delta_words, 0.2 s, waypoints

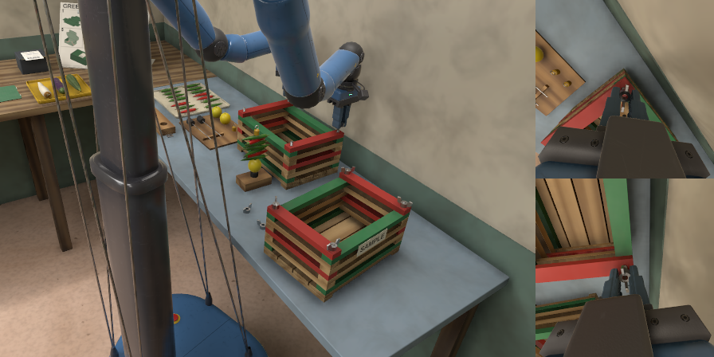R 275 658 1354, 0 100 0, 78 0 63, 17. L 120 654 1572, 5 98 19, 97 0 -23, 17. Base. Camera 843, 4 55 84, 100 -7 0

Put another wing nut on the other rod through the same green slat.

R down 10 ccw 19 close 17 L right 2 down 10 ccw 19 close 17 B500500500
